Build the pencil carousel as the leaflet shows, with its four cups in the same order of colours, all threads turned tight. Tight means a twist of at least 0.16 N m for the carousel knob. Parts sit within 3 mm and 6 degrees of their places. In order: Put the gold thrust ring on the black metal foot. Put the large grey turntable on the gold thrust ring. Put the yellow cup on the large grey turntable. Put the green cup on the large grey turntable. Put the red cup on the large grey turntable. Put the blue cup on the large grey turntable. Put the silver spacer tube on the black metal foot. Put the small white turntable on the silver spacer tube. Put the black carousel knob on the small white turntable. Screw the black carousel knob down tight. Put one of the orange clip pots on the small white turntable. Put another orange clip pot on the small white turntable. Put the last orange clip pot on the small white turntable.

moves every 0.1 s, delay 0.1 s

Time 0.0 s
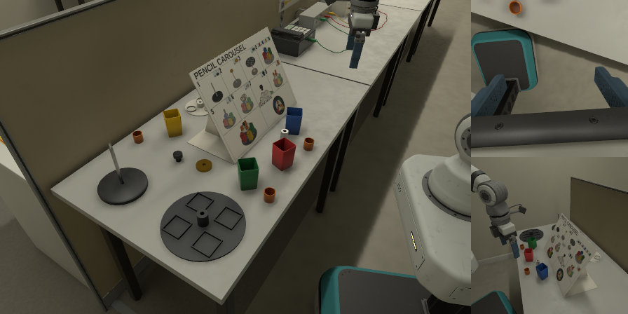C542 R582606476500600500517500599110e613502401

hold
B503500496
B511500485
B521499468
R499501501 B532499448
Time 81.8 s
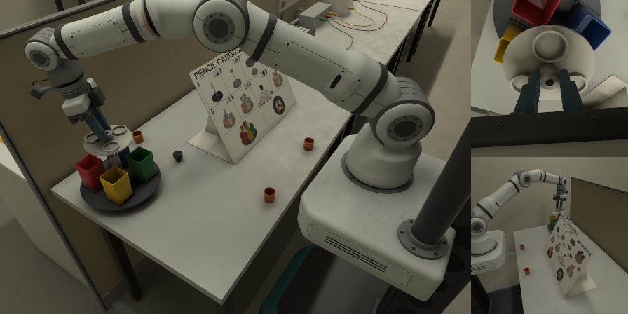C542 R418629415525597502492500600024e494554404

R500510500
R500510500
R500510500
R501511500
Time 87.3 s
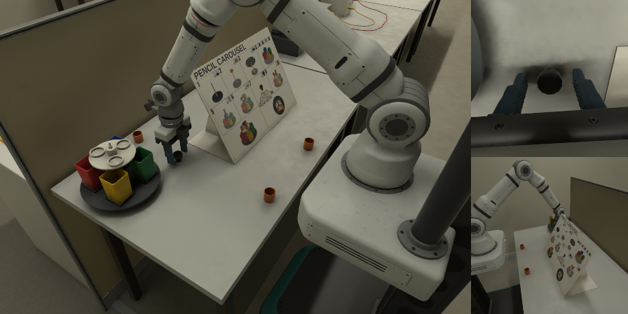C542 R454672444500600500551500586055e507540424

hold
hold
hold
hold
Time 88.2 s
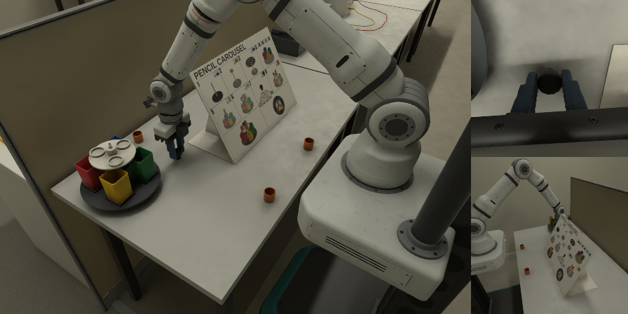C542 R453668444500600500551500586028e509537423

R477451487500486500500
R473452484500484500500
R468456480500482500500
R465460478500481500500
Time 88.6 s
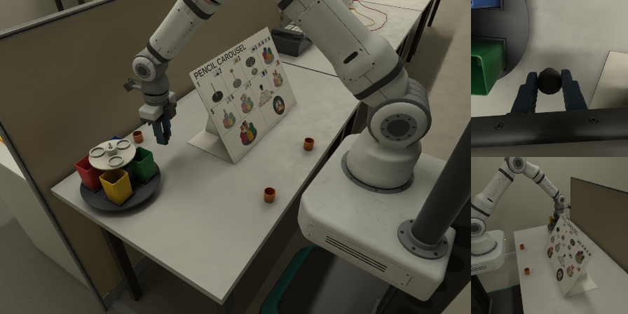C542 R445649439500600500534500594028e513530417

R463464474500480499500
R462467472500480500500
R462472471500481500500
R463476472499483500500
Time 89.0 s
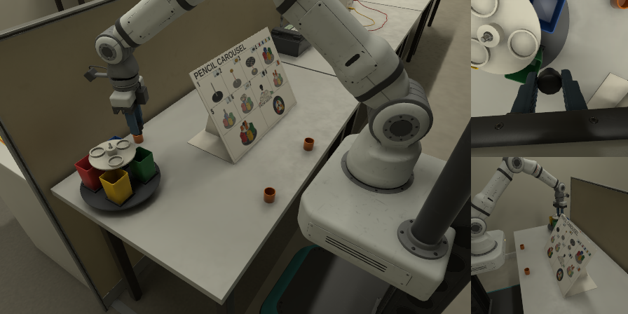C542 R431633429500600500507500600028e511531411

R469484478499487500500
R478491485500491500500
R489496493
R496498497
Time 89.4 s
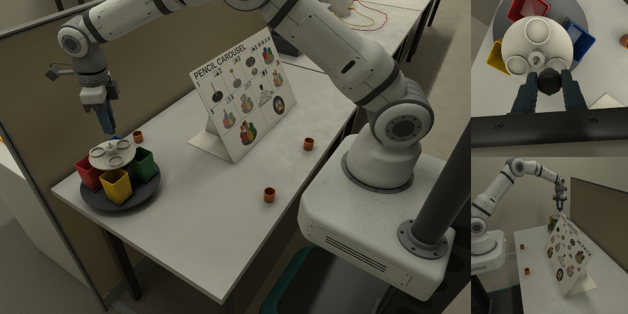C542 R418626420501600500488500599028e505537407

hold
hold
R500500500
R500501499
R501504494
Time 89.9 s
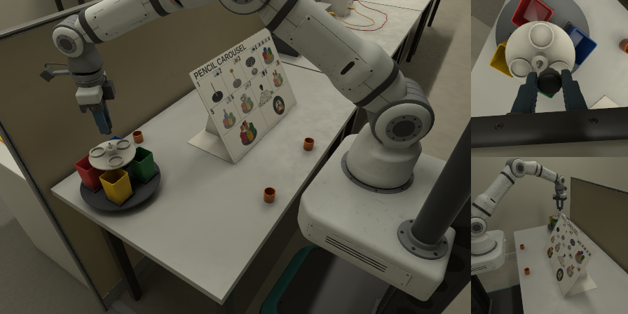C542 R417626419500600500487500599028e504537406

R502508489
R502509489500500501500
R501509494
R501508498
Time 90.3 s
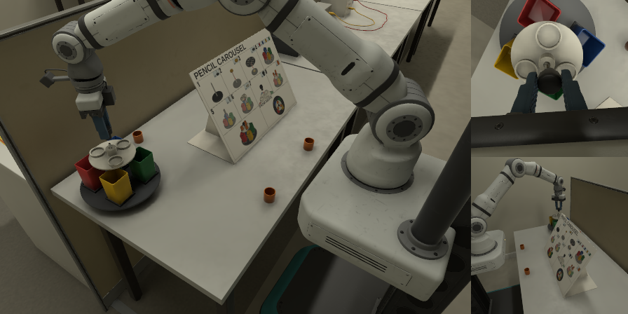C542 R418628416500600500487500599028e504537405

R500507499
R500506499
R500506500
R500507500
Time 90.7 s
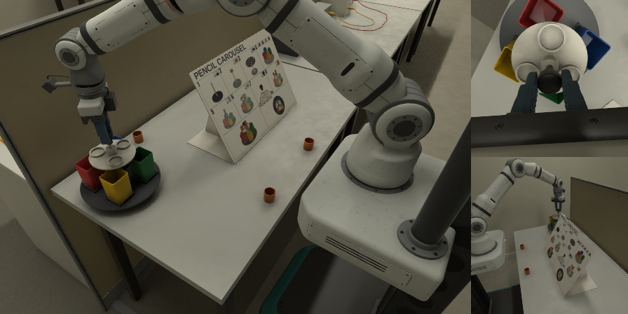C542 R418631415500600500487500599028e503538404

R500507500
hold
hold
R501501500500522500500
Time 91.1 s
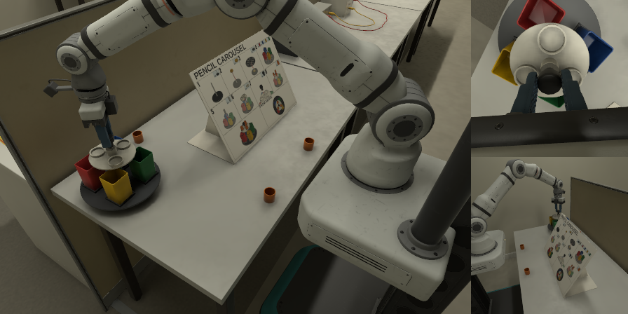C542 R418633415500600500487500599028e503539405

R501501500500543500500
R501501500500555500500
R501501500500556500500
R500501500500557500500
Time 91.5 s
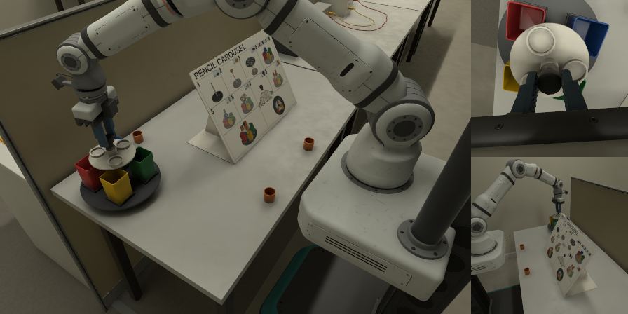C542 R418633415500600500543500590028e503539405

R500501500500557500500
R500501499500556500500
R500501499500556500500
R500501499500556500500
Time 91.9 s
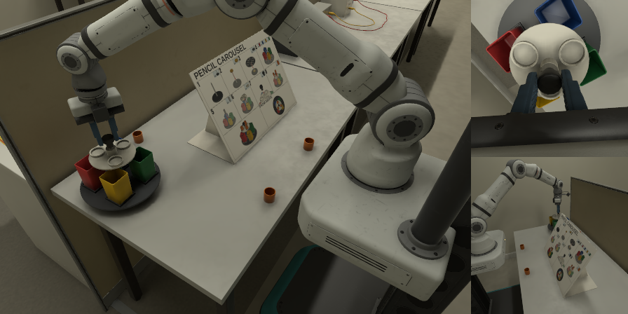C542 R418633416500600500591500542028e503539405

R500501499500557500500
R500501499500557500500
R499501499500556500500
R499501499500556500500
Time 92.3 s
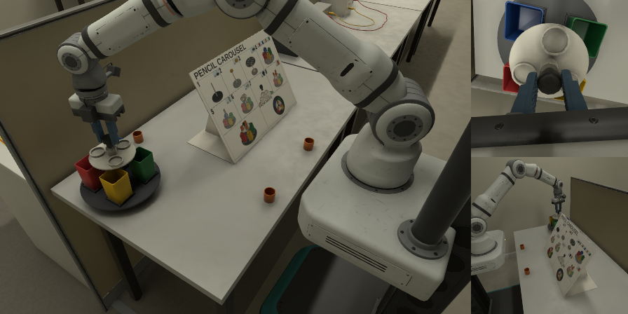C542 R418634416500600500594500465028e503539405

R499501499500557500500
R499501499500557500500
R499501499501553500500
R498501500500534500500
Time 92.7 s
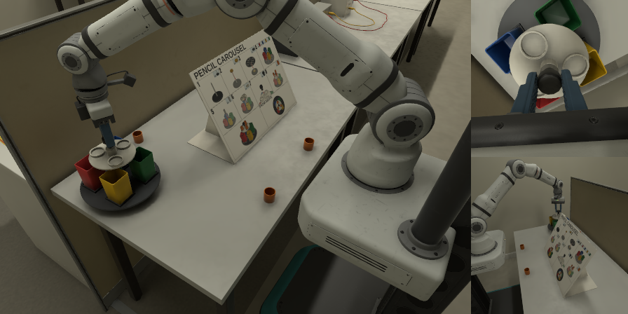C542 R418634415500600500532500405028e503539405

R498501500500514501500
hold
hold
R498501500500500500510
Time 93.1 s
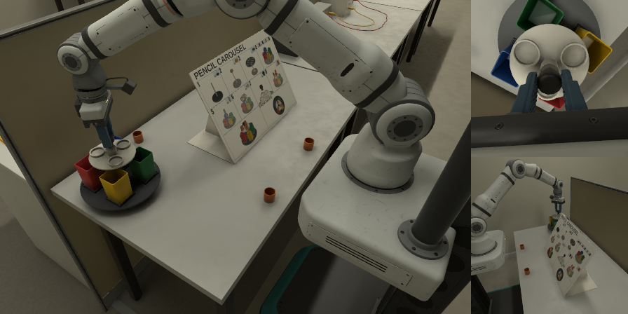C542 R418634415500600500512500401028e503539405

hold
hold
hold
R500500500500495501500
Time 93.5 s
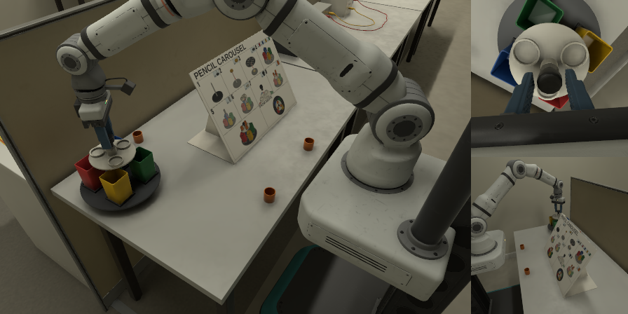C542 R418634415500600500511500401038e503539405

R500499500500476501500
R500500500500456500500
R500500500500444500500
R501500500500442500500
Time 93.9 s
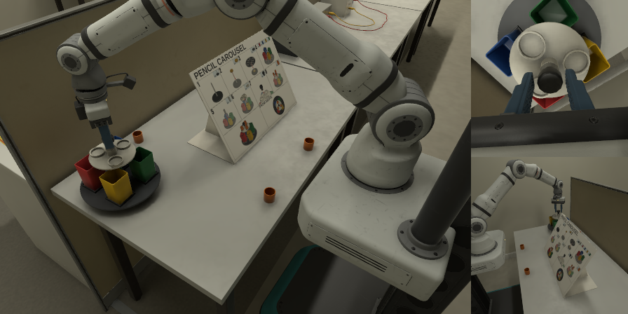C542 R418634415500600500550500413038e503539405

R501500500500441500500
R500500500500441500500
R500500500499441500500
R500500500499441500500
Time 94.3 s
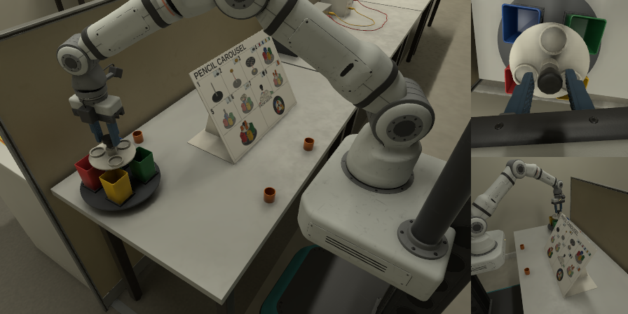C542 R418634415500600500597500478038e503539405

R500500500500441500500
R500500500500441500500
R500500500500442500500
R501500500500442500500
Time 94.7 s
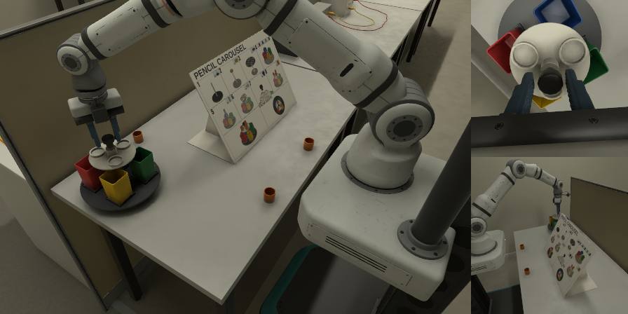C542 R418634415500600500583500556038e503539405

R500500500500441500500
R500500500500441500500
R500500500500441500500
R501500500500441500500
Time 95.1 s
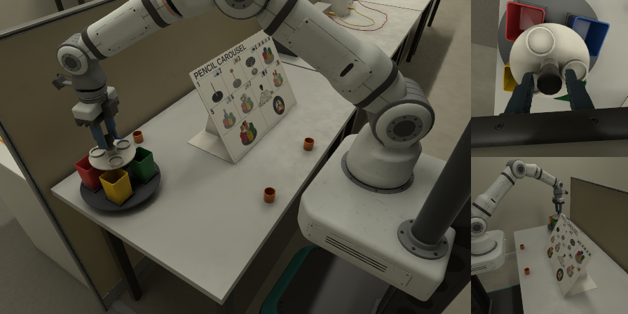C542 R418634415500600500515500599038e503539405

R500500499500441500500
R500500500500442500500
R500500500500442500500
R501500500500441500500
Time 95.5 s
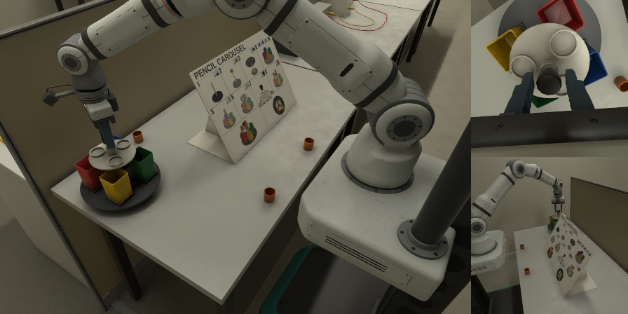C542 R418634415500600500438500579038e503539405

R500500500500441500500
R500500500500441500500
R500500500500441500500
R500500500500441500500
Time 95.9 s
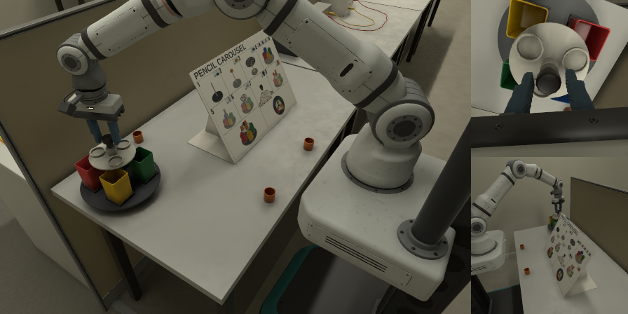C542 R418634415500600500400500508038e503539405

R500500500500441500500
R500500500500441500500
R500500500500441500500
R500500500500445500500
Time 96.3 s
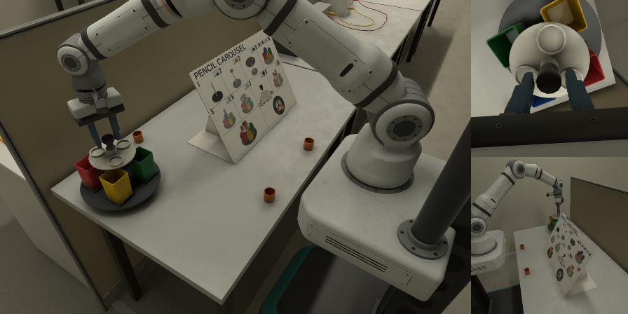C542 R418634415500600500427500432038e503539405

R500500500500464500500
hold
hold
hold
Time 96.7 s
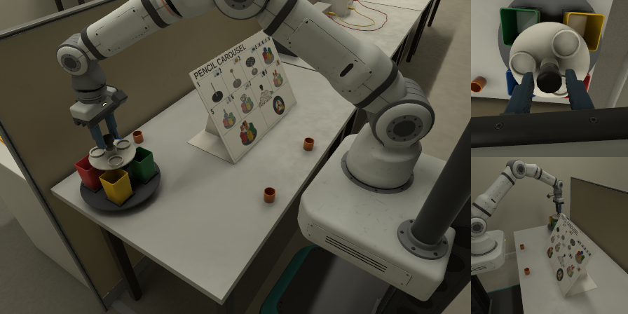C542 R418634415500600500461500408038e503539405

R501500500500500500486
hold
hold
hold
R500500500
